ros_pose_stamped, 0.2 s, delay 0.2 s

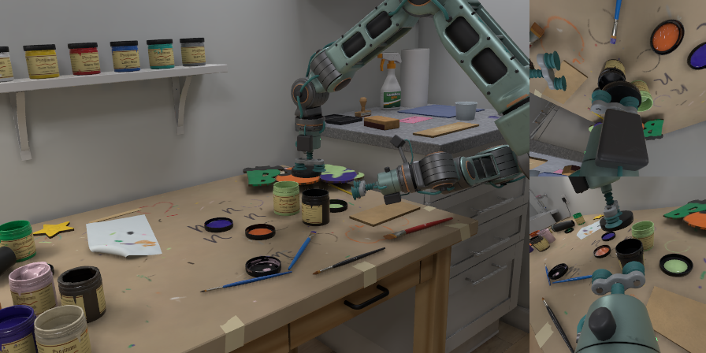R 474 304 96, 76 59 -28, 61 -79 0, 40. L 567 360 134, 3 2 -100, 86 51 3, 0. Camera -271 1084 443, 79 -55 -27, -59 -81 -5
right_pose: {position: {x: 0.4743, y: 0.3041, z: 0.0956}, orientation: {x: -0.757, y: -0.257, z: -0.569, w: 0.195}}
right_gripper: {position: 0.0400}
left_pose: {position: {x: 0.5675, y: 0.3604, z: 0.1337}, orientation: {x: 0.494, y: 0.869, z: 0.014, w: 0.009}}
left_gripper: {position: 0.0000}

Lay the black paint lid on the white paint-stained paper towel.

right_pose: {position: {x: 0.4746, y: 0.3043, z: 0.0952}, orientation: {x: -0.757, y: -0.257, z: -0.569, w: 0.195}}
left_pose: {position: {x: 0.5968, y: 0.4467, z: 0.1342}, orientation: {x: 0.477, y: 0.875, z: 0.070, w: 0.038}}
